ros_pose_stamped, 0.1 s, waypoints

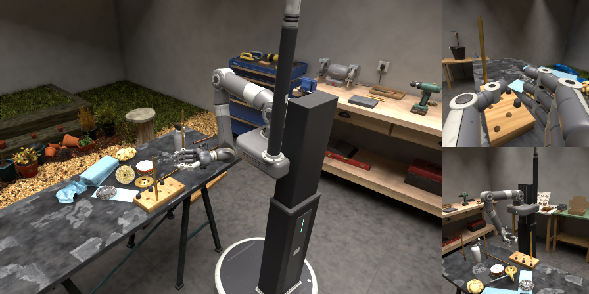R 417 307 148, 28 96 0, 96 -28 0, 27, tips 0 -27 176, 30 25 179, 0 24 178, -30 24 178. Base. Camera -718 991 1024, 66 -56 -51, -64 -77 3
pose: {position: {x: 0.4170, y: 0.3068, z: 0.1481}, orientation: {x: -0.566, y: -0.422, z: -0.566, w: 0.425}}
gripper: {position: 0.0274}
thumb: {thumb_x: 0.0000, thumb_y: -0.0266, thumb_z: 0.1759}
index: {index_x: 0.0303, index_y: 0.0248, index_z: 0.1786}
middle: {middle_x: 0.0000, middle_y: 0.0241, middle_z: 0.1785}
ring: {ring_x: -0.0303, ring_y: 0.0243, ring_z: 0.1780}
base: {forward: 0.0000, left: 0.0000, turn_left: 0.000}

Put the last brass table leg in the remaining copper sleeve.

pose: {position: {x: 0.4037, y: 0.3290, z: 0.1535}, orientation: {x: -0.560, y: -0.431, z: -0.560, w: 0.433}}
gripper: {position: 0.0273}
thumb: {thumb_x: 0.0000, thumb_y: -0.0264, thumb_z: 0.1758}
index: {index_x: 0.0303, index_y: 0.0249, index_z: 0.1785}
middle: {middle_x: 0.0000, middle_y: 0.0242, middle_z: 0.1784}
ring: {ring_x: -0.0303, ring_y: 0.0244, ring_z: 0.1779}
base: {forward: 0.0001, left: 0.0000, turn_left: 0.000}
